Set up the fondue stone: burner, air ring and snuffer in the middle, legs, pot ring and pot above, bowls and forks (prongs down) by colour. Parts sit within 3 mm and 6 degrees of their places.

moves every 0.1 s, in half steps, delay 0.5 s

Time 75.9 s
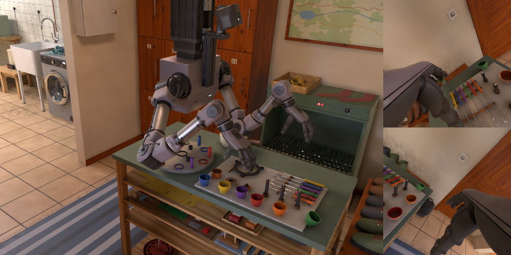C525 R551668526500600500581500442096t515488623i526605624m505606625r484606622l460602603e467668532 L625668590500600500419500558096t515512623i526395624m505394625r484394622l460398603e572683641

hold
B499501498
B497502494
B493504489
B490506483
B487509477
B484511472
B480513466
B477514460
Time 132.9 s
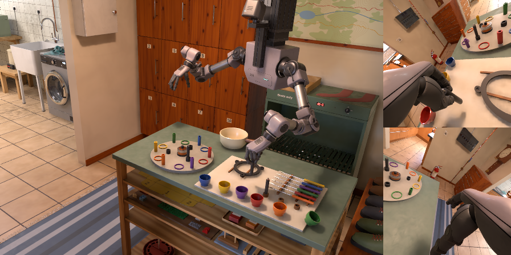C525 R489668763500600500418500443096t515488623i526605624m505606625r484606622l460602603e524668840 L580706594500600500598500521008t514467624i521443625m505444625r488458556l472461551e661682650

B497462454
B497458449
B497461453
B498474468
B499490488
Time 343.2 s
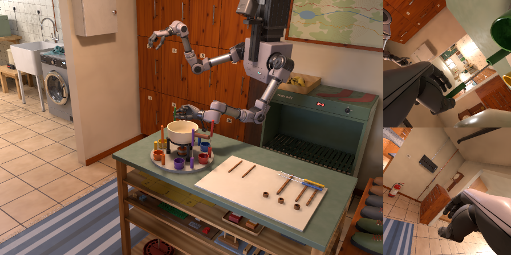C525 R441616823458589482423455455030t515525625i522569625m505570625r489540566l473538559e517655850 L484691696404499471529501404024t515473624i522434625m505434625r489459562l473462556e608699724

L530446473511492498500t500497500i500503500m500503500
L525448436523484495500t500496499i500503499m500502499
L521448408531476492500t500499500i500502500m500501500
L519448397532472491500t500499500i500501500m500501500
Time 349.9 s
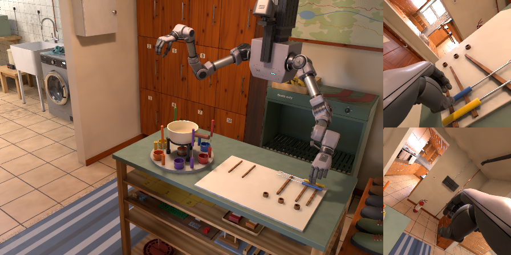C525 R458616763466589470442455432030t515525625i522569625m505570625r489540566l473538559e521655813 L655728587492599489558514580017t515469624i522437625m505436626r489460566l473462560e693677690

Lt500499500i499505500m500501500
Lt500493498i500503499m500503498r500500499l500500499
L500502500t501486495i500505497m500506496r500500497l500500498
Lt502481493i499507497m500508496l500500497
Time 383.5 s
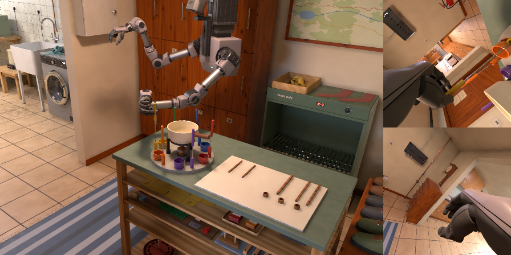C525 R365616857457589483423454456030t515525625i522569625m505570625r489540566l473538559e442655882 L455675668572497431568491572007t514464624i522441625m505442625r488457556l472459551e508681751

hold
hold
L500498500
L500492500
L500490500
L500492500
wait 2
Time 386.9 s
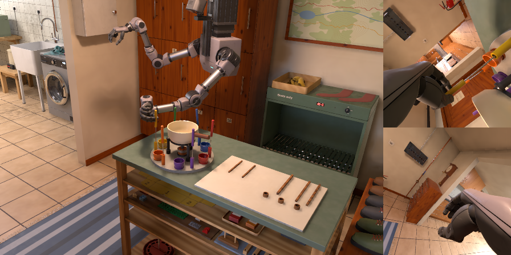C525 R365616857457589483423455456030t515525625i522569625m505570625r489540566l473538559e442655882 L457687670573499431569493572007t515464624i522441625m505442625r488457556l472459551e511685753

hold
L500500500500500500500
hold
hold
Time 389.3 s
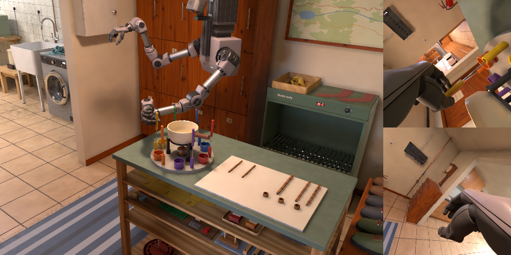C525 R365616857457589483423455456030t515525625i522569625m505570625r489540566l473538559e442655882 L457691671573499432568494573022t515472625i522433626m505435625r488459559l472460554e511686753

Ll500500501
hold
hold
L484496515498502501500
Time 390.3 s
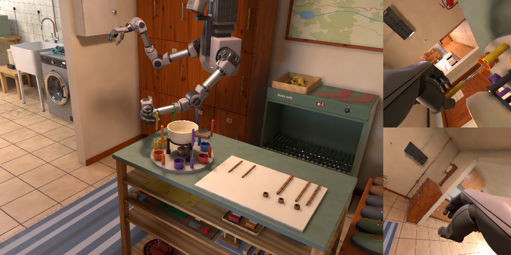C525 R365616857457589483423455456030t515525625i522569625m505570625r489540566l473538559e442655882 L454690675573499432568495573024t515473625i522433625m505434625r489460566l473462560e509683754

L568398477501524497500
L586412492501526497500
L605434510501528497500
L622460530501528497500
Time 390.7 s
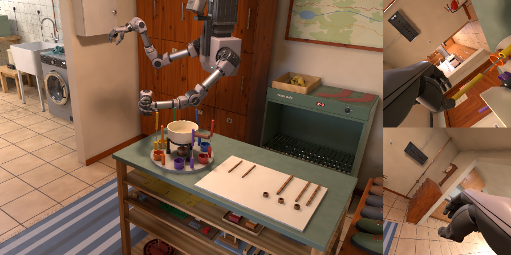C525 R365616857457589483423455456030t515525625i522569625m505570625r489540566l473538559e442655882 L455673675567500426574494567024t515473625i522433625m505434625r489460566l473462560e512687757

L623484542499524498500
L623498549500522500500
L619510554502522499500
L609536560502524496500
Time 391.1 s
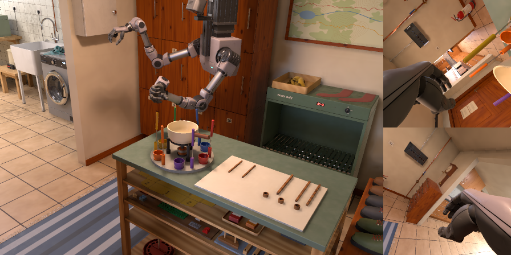C525 R365616857457589483423455456030t515525625i522569625m505570625r489540566l473538559e442655882 L473655672550500414586492550024t515473625i522433625m505434625r489460566l473462560e525696757

L590564565502526496500
L562590565502524499500
L538606561502522499500
L522608555502522499500
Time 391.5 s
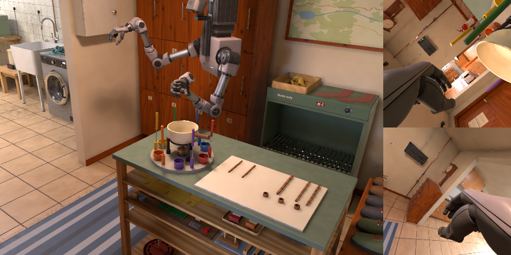C525 R365616857457589483423455456030t515525625i522569625m505570625r489540566l473538559e442655882 L499654682532500405594491532024t515473625i522433625m505434625r489460566l473462560e549707764

L516604547502520499500
L509582518502514499500
L505560492502508499500
L501530483500504500500
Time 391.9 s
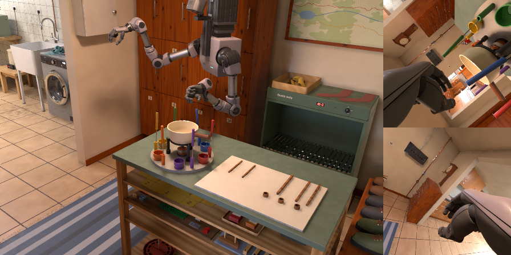C525 R365616857458589483423455456030t515525625i522569625m505570625r489540566l473538559e442655882 L512671696514501401598489514024t515473625i522433625m505434625r489460566l473462560e586707783

L499512491
hold
L500502500
L502502499
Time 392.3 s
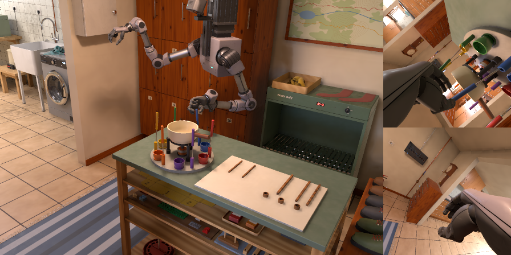C525 R365616857457589483423455456030t515525625i522569625m505570625r489540566l473538559e442655882 L514688701503501400599488503024t515473625i522433625m505434625r489460566l473462560e608699781

hold
hold
L499500484
L501498468
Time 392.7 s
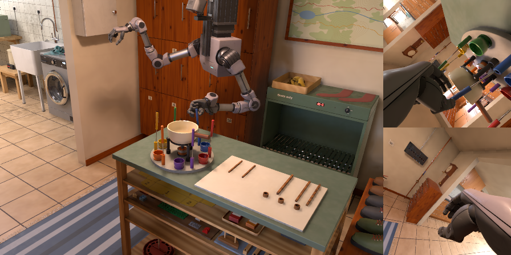C525 R365616857457589483423455456030t515525625i522569625m505570625r489540566l473538559e442655882 L514690700502502400599488502024t515473625i522433625m505434625r489460566l473462560e609698777

L502498463
L500500471
L499500484
hold
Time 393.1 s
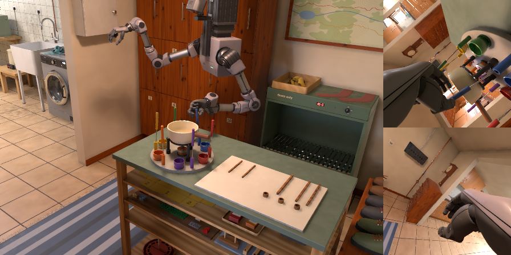C525 R365616857457589483423455456030t515525625i522569625m505570625r489540566l473538559e442655882 L514690699502502400599488502024t515473625i522433625m505434625r489460566l473462560e610698774

L500502500
Lt500497500i500502500m500501500
Lt500494500i499505500m500505500
Lt500494500i499506500
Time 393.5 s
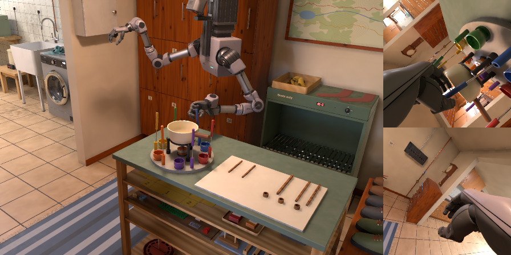C525 R365616857457589483423455456030t515525625i522569625m505570625r489540566l473538559e442655882 L514690692502501400599488502024t515473625i522433625m505434625r489460566l473462560e613695762

Lt500494500i499506500m500505500
Lt500494500i499506500m500505500
Lt500499500i499506500m500505500
Li500503500m500505500
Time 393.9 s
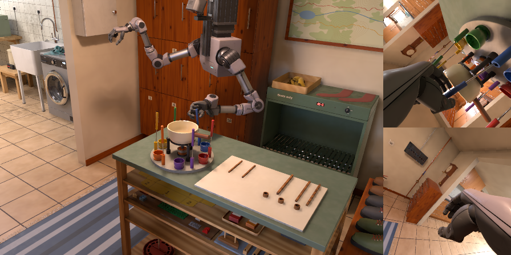C525 R365616857457589483423455456030t515525625i522569625m505570625r489540566l473538559e442655882 L514690692502502400599488502020t515470625i522435626m505435625r489460566l473462560e613695762

Lt501493498i500503499m500501499
Lt502484496i500505498m500502498r500500498l500500498
Lt502478493i499508497m500505497r500500497
Li499510496m500508496r500500497l500500497
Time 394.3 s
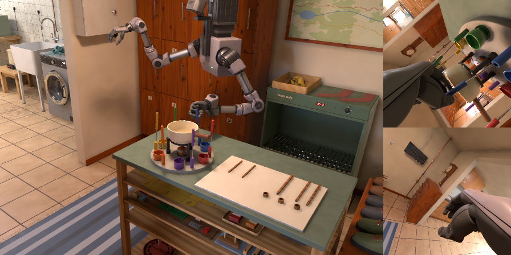C525 R365616857457589483423455456030t515525625i522569625m505570625r489540566l473538559e442655882 L514690692502502400599488502010t514467625i521442626m505441626r489460566l473462560e613695762

Lr500500497
Lr500500497l500500498
Lm500507497r500500497l500500498
Lr500500497l500500498
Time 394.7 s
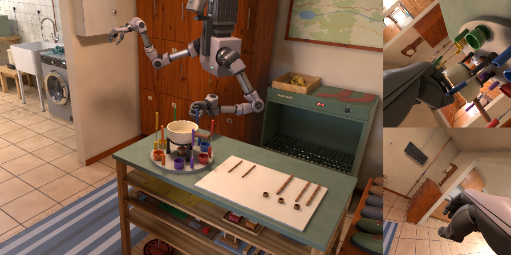C525 R365616857457589483423455456030t515525625i522569625m505570625r489540566l473538559e442655882 L514690692502502400599488502008t515465625i521442626m505442625r489460564l473462558e613695762

hold
Lr500499497l500499498
L502500499
L510498501499498506500
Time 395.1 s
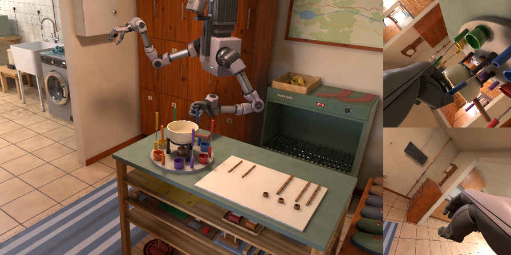C525 R365616857457589483423455456030t515525625i522569625m505570625r489540566l473538559e442655882 L514690692502502400599488502007t514465625i521443626m505442625r489460560l473462556e613695762

L518498502499498513500r500499499l500499498
L522500505497500517500
L520500509493502514500
L510500515491500508500
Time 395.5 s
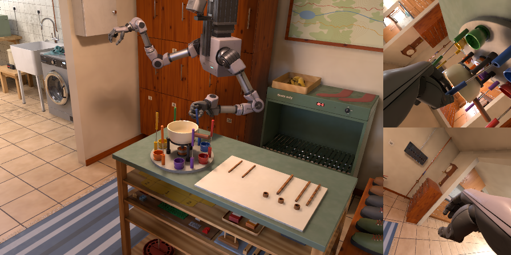C525 R365616857457589483423455456030t515525625i522569625m505570625r489540566l473538559e442655882 L514690692502502400599488502007t514465625i521443626m505442625r488459557l473461553e613695762

L502502518489500502500
L499502513
hold
hold
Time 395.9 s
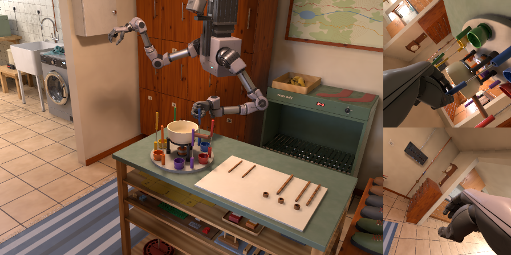C525 R365616857457589483423455456030t515525625i522569625m505570625r489540566l473538559e442655882 L519690693502499400600498502007t514465625i521443626m505442625r488458556l472460551e620689756

hold
L500500500500498500500t501490497i500505498m500504498
Lt501500500i500501500m500501500
L498500501t500501500i500499500m500499500
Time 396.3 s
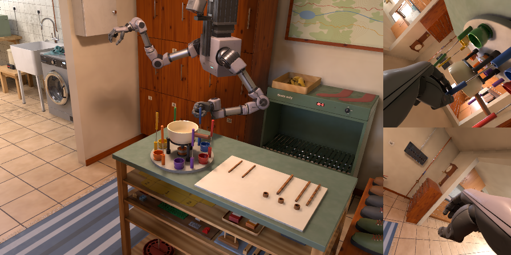C525 R365616857457589483423455456030t515525625i522569625m505570625r489540566l473538559e442655882 L519690696502494400600499502007t514465625i521443626m505442625r488458556l472460551e620689759

hold
Lt500500499i500499500m500499500
Lt500501500i500499500m500499500
Lt500505500i500495500m500495500
Lt500508500i501492500m500492500r500501505l500501504
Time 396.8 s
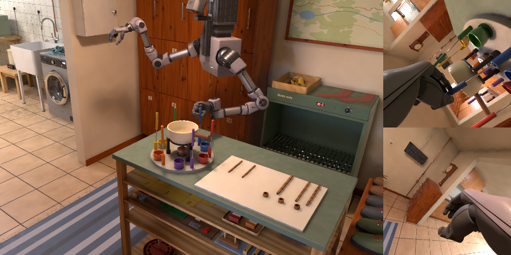C525 R365616857457589483423455456030t515525625i522569625m505570625r489540566l473538559e442655882 L519690696503494400600499503010t515466625i521442626m505442625r488458556l472460551e620690760

Lt500505499i501494499
Lm500498500r500501505l500501505
Lr500501505l500501504
Lr500501505l500501504
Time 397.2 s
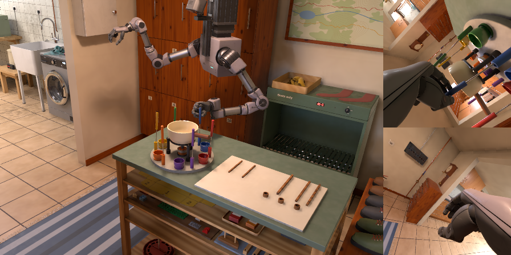C525 R365616857457589483423455456030t515525625i522569625m505570625r489540566l473538559e442655882 L519690696503494400600499503012t514468625i522440626m505440625r488458556l472460551e620690760

L500498519
L499494539499502498500
L500478548
L501454542t501502500i500498500m500497500
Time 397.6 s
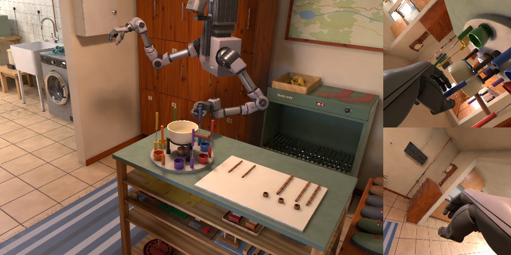C525 R365616857457589483423455456030t515525625i522569625m505570625r489540566l473538559e442655882 L519690696503494400600499503025t514473624i522433625m505433625r489459562l473462556e620690760

L506442546t501506500i501494500m500494500
L511442550t500507500i501493500m500492500
L512450544
L509462532498500501500
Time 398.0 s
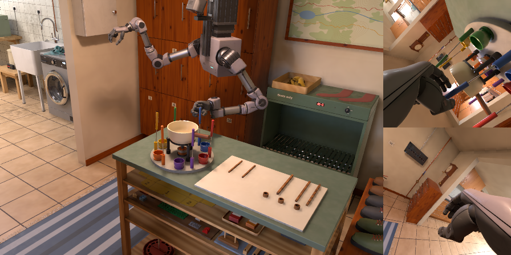C525 R365616857457589483423455456030t515525625i522569625m505570625r489540566l473538559e442655882 L519689702503494400600499503025t514473624i522433625m505434625r489460566l473462559e619692771

L504480517
hold
L500498500
hold
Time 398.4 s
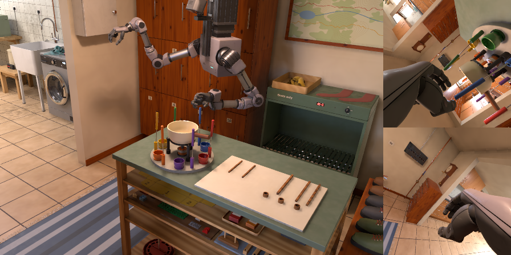C525 R365616857457589483423455456030t515525625i522569625m505570625r489540566l473538559e442655882 L520677712503494400600499503037t515479624i523427625m505427625r489460566l473462559e613693795

L500500500
hold
hold
hold
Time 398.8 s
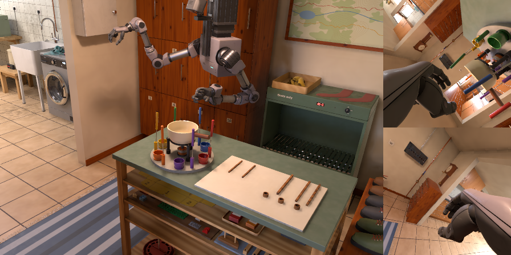C525 R365616857457589483423455456030t515525625i522569625m505570625r489540566l473538559e442655882 L521673715503493400600499503040t515480624i523426625m505425625r489460566l473462559e612692802

hold
hold
hold
hold
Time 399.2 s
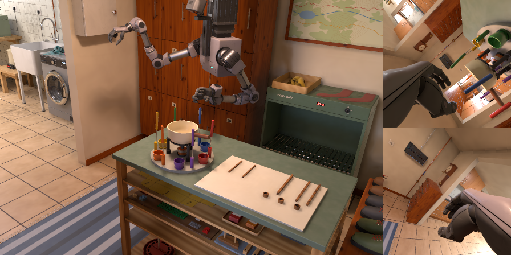C525 R365616857457589483423455456030t515525625i522569625m505570625r489540566l473538559e442655882 L521673715503493400600499503040t515480624i523426625m505425625r489460566l473462559e612692801

hold
hold
hold
hold
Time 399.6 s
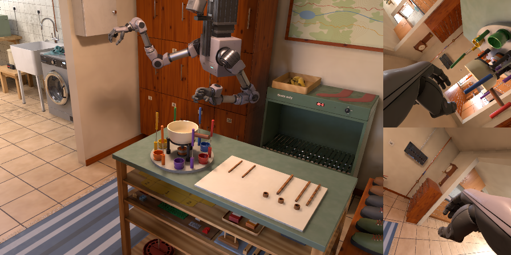C525 R365616857457589483423455456030t515525625i522569625m505570625r489540566l473538559e442655882 L521673715503493400600499503040t515480624i523426625m505425625r489460566l473462559e612692801

done
